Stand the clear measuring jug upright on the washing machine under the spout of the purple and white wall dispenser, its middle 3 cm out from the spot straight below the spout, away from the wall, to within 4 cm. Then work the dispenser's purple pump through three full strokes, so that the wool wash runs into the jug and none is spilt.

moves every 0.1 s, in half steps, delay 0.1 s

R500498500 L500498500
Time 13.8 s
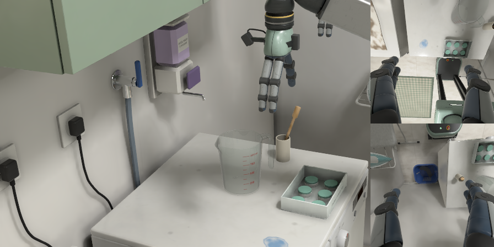C525 R597630682500600500452500412126t500425646i512574647m488574647e617580671 L542630560500600500548500588126t500575645i512426647m488426647e565580556

L500502504500498502500
L503506510502496504500
L507516523505492510500
L508528537508488517500
L512540555511484525500
L515552569513478531500
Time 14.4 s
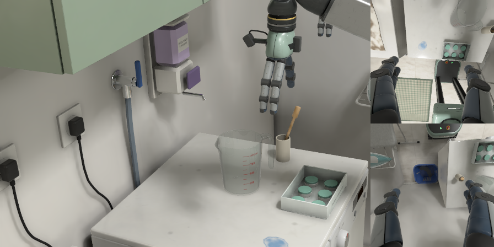C525 R597630682500600500452500412126t500425646i512574647m488574647e616579671 L542633563496600502545500590126t500575645i512426647m488426647e567582558

L516558579516476537500
L517562583516474538500
L517564585514474541500
L519564586512472541500
L520566588512472541500
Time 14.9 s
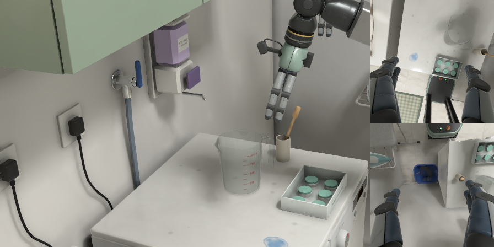C525 R597630682500600500452500412126t500425646i512574647m488574647e616579671 L544644577472596508530501595126t500575645i512426647m488426647e584595566

L519566586510472541500
L517566587508474541500
L517566587506474542500
L518566589505474544500
L518566589503474544500
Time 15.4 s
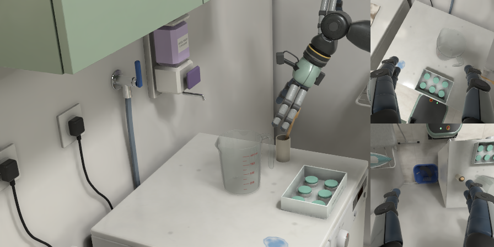C525 R597630682500600500452500412126t500425646i512574647m488574647e616579671 L547657594446584505511501599126t500575645i512426647m488426647e601612579

L518566591503474544500
L518566591500474542500
L517564585500476540500
L516558577498478536500
L513546563499482530500
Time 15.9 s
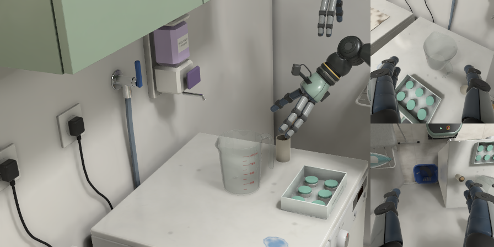C525 R597630682500600500452500412126t500425646i512574647m488574647e616579671 L549670611425565494492501600126t500575645i512426647m488426647e614631598

L509532547498488522500
L505520530500492514500
hold
hold
hold
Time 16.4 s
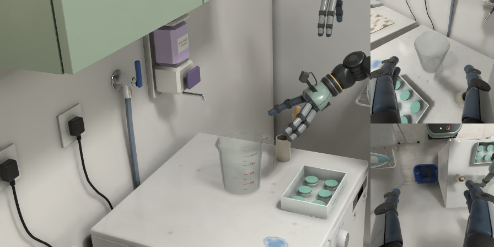C525 R597630682500600500452500412126t500425646i512574647m488574647e616579671 L551676620416553486484500599126t500575645i512426647m488426647e618642609

hold
hold
L492504497
L481510494
L463522490
L444534486
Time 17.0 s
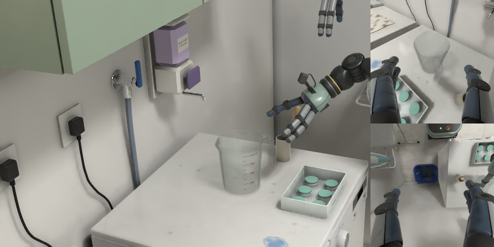C525 R597630682500600500452500412126t500425646i512574647m488574647e616579671 L549678620416553486484500599126t500575645i512426647m488426647e617642609

L426546482
L415552481
L415552481
L424548484t500498500i500501500m500501500
L440538488t500495502i500504502m500504502
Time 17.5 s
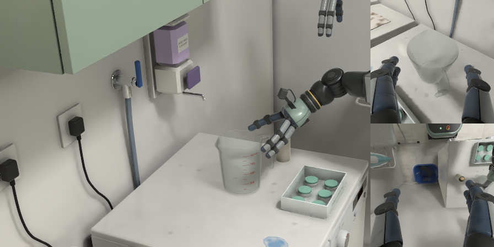C525 R597630682500600500452500412126t500425646i512574647m488574647e616579671 L535687617416553486483500599126t500575645i512426647m488426647e605649608

L457526491t500498500i500502500m500502500
L475514495t500494502i500505502m500505502
Lt500488504i500510503m500510503
L496502498t500498500i500501500m500501500
Lt500496501i500503501m500503501
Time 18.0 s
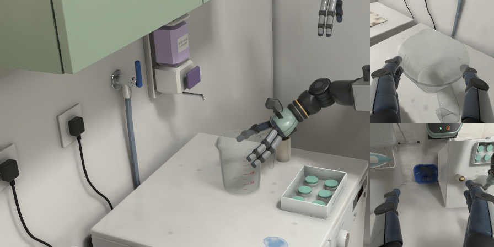C525 R597630682500600500452500412126t500425646i512574647m488574647e616579671 L528691615416553486484500599114t500565649i512434649m488434649e598654608

Lt500491501i500506501m500506501
Lt500486502i500511502m500511502
Lt500487501i500510501m500510501
Lt500487500i500512501m500509500
L500492500i500513501
L500484500t500485500i500514501m500510500
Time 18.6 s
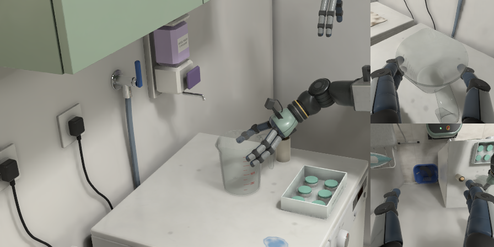C525 R597630682500600500452500412126t500425646i512574647m488574647e616579671 L528691615416553486484500599107t500561648i512436649m488439649e597654608

L500470500t500484501i500514501m500511501
L502462500t500482501i500515501m500511501
L502460500t500482501m500512501
L502466500
L500478500
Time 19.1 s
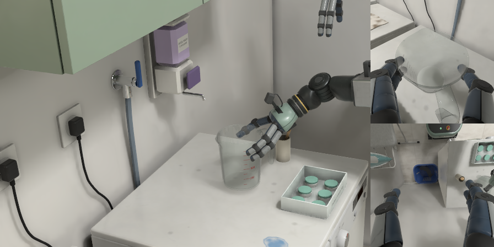C525 R597630682500600500452500412126t500425646i512574647m488574647e616579671 L528687615416553486484500599106t500561647i512437647m488439648e598650607

hold
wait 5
L502496500
hold
hold
L497496508500504500500
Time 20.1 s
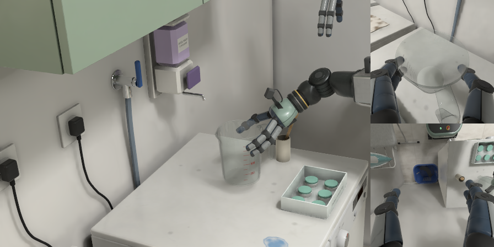C525 R597630682500600500452500412126t500425646i512574647m488574647e616579671 L528684615416553486484500599106t500561647i512437647m488440648e598648607

L492498519500508500500
L480498540500516500500
L470500562500526500500
L461500583500536500500
L452502600500544500500
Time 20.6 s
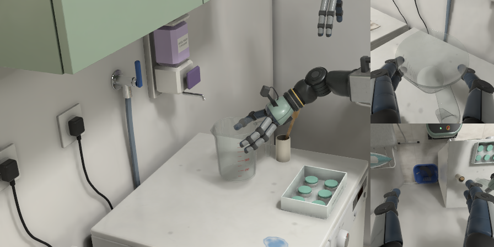C525 R597630682500600500452500412126t500425646i512574647m488574647e616579671 L525684622416553494493500600106t500561647i512437647m488440648e596648609

L447502610500548502500
L446504612500550502500
L453512602500544502500
L459524585502538500500
L474532555502526500500
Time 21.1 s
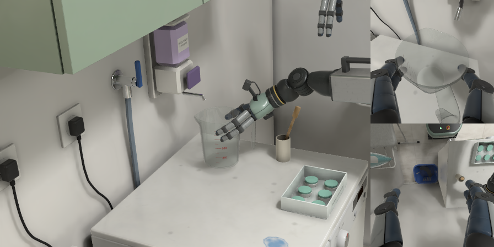C525 R597630682500600500452500412126t500425646i512574647m488574647e616579671 L515686643417553519523501597106t500561647i512437647m488440648e585650615

L485532530
L495522513
hold
hold
hold
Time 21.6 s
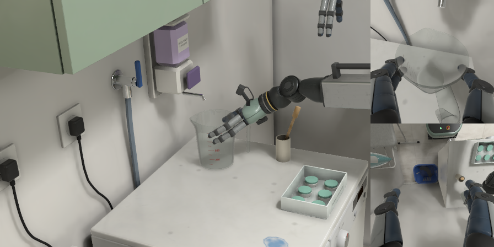C525 R597630682500600500452500412126t500425646i512574647m488574647e616579671 L512691649420553527531500595106t500561647i512437647m488440648e581654617

hold
Lt500487501i500512502m500508501
Lt500496501i500504501m500503501
Lt500501500i500499500m500499500
Lt500503500i500497500m500497500
Lt500504500i500495500m500495500
Lt500512499i500490499m500489499
Lt500510499i500493499
